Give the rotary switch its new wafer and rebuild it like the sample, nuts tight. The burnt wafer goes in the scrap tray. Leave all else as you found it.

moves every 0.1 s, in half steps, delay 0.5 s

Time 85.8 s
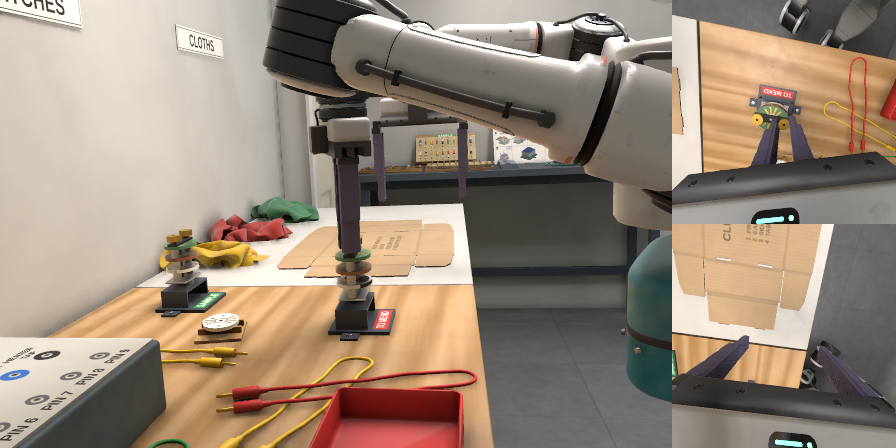C510 R535539532500600500598500483128e610477531 L501545465499600500526500403019e497484390

L503498500500382500500
L501498502500382500500
L501498502500384500500
L501498502500384500500e513476500
L501498502500382500500
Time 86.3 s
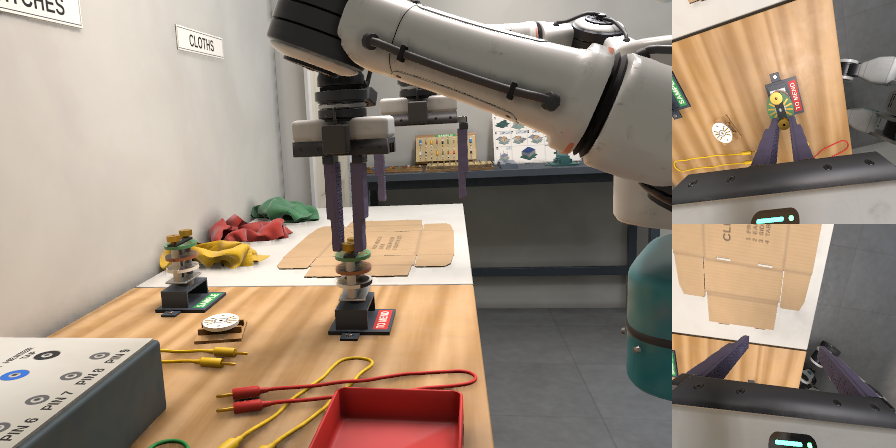C510 R535539532500600500598500483128e610477531 L501545465500600500598500481019e499480390

R500500500 L501498502500382500500
L501498502500384500500
L501498502500384500500e520472502
L500498500500384500500
L500498500500384500500
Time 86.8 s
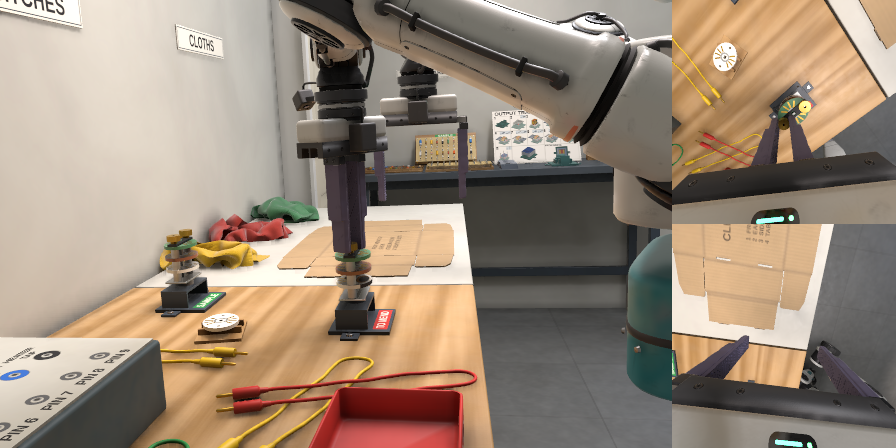C510 R535539532500600500598500483128e610477531 L501545465500600500559500580019e502474390

L500498500500382500500
L500498500500382500500
L502498499498384501500
L500498500498392501510e531472514
L500498500500432500508
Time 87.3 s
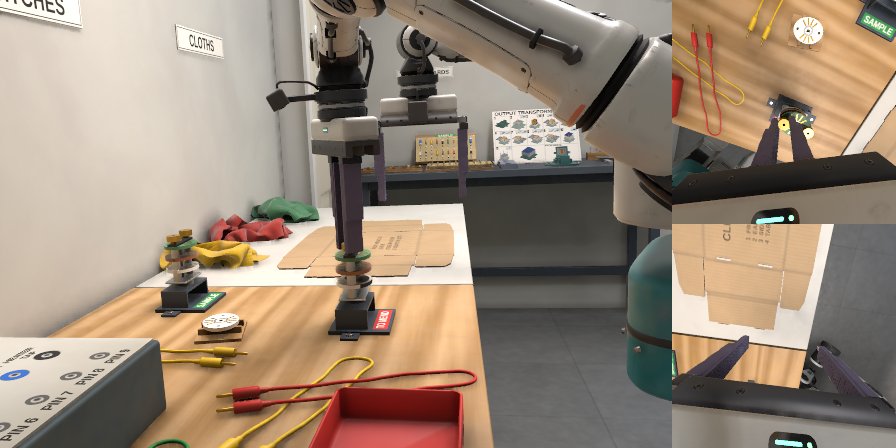C510 R535539532500600500598500483128e610477531 L501545465500600500454500589019e506467390

hold
hold
hold
hold
L500500500500508500500
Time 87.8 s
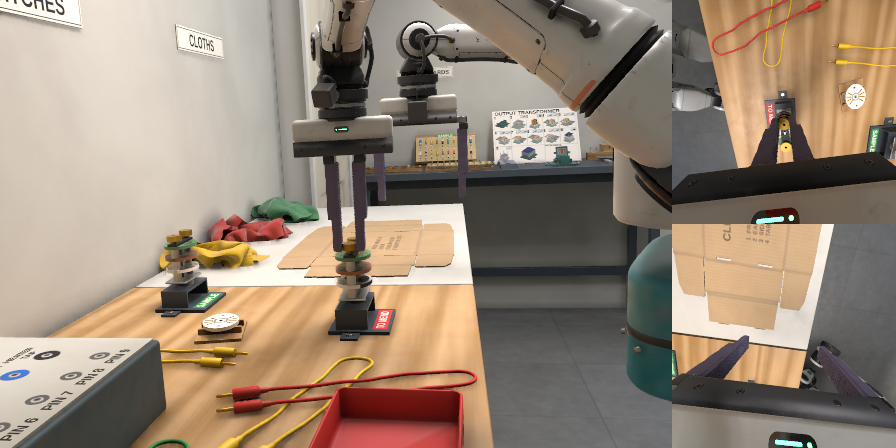C510 R535539532500600500598500483128e610477531 L501545465500600500400500504019e513460392

L500500500500550500500
L502500499500594500500
L500502500500612500500
L500500500500616500500
L500500500500616500500
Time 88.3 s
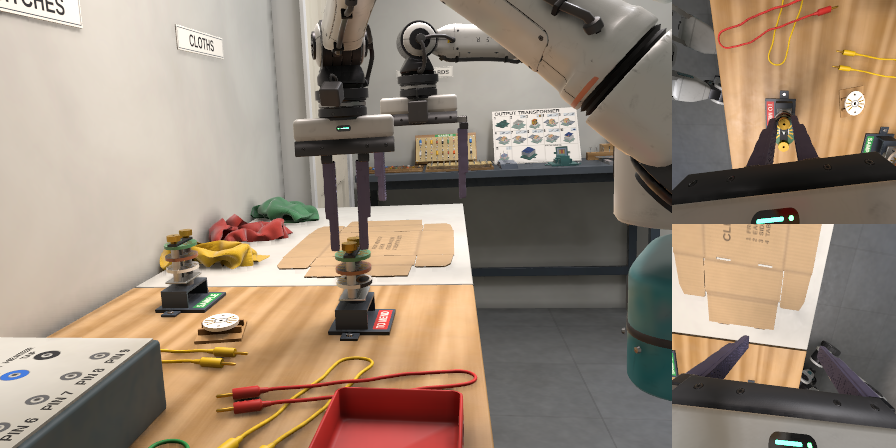C510 R535539532500600500598500483128e610477531 L501545465500600500400500501027e514459392

L500500500498616501500e485520497
L499500498500618500500
L500500500500618500500
L500502500500616500500
L500500500500616500500
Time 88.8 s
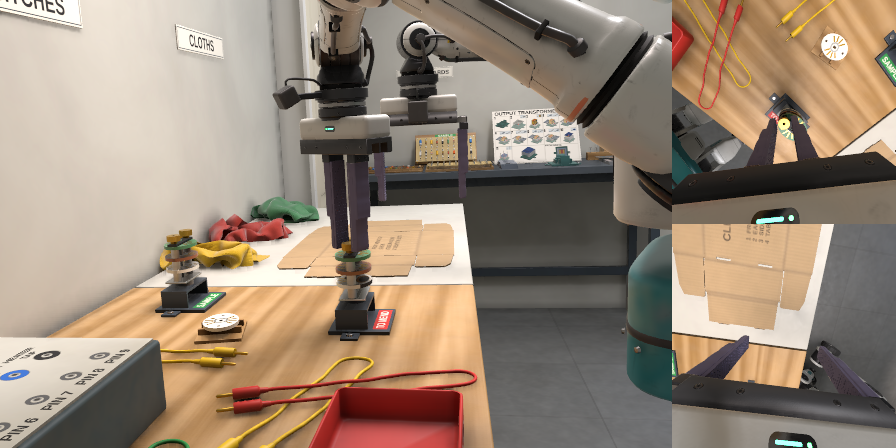C510 R535539532500600500598500483128e610477531 L502545465500600500441500580027e508465391

L500500500500616500500e490518497
L500500500500616500500
L501500502500618500500
L500500500500618500500
L500502500500616500500
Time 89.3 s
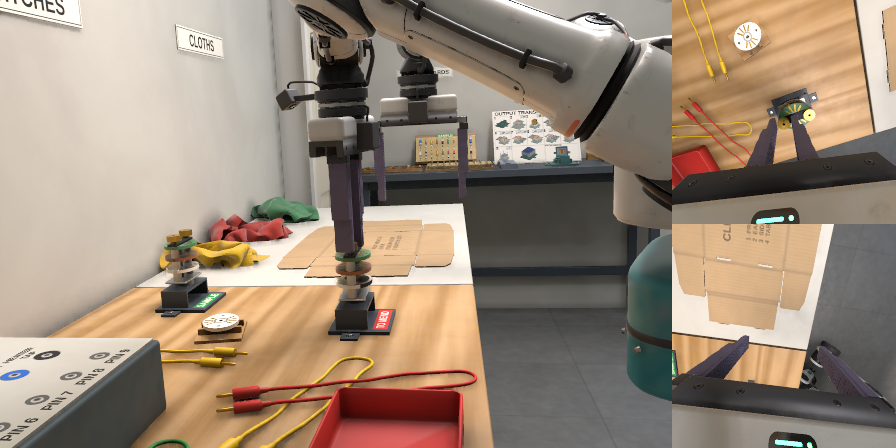C510 R535539532500600500598500483128e610477531 L502545465500600500547500589027e503472390

L500500500500616500500e493514501
L500500500500616500500
L502500499500618500500
L500502500500618500500
L500500500500616500500
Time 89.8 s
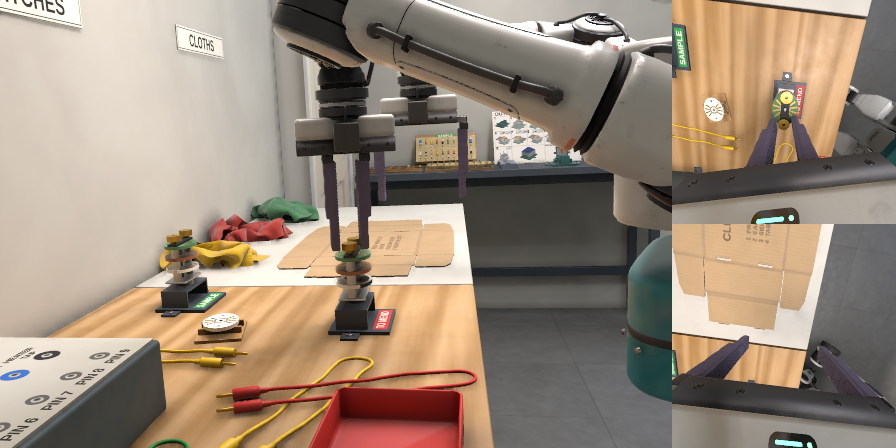C510 R535539532500600500598500483128e610477531 L501545465500600500600500497027e500478390

L500500500500616500500e497510502
L500500500498616501500
L500500500498616501500
L500500500500618500500
L499500498499618498500
